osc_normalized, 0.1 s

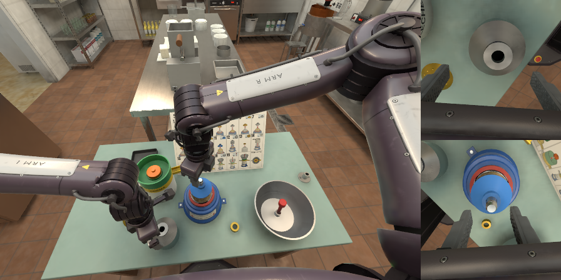R 401 4 240, 0 0 -100, 86 -50 0, 51. L 292 166 123, 0 0 -100, -90 -43 0, 110. Base. Camera 134 -6 717, 66 -6 -75, -9 -100 0

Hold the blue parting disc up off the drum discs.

[0.000, 0.000, -0.006, 0.000, 0.000, 0.000, 0.08, 0.000, 0.000, 0.000, 0.000, 0.000, 0.000, -1.00, 0.000, 0.000, 0.000]
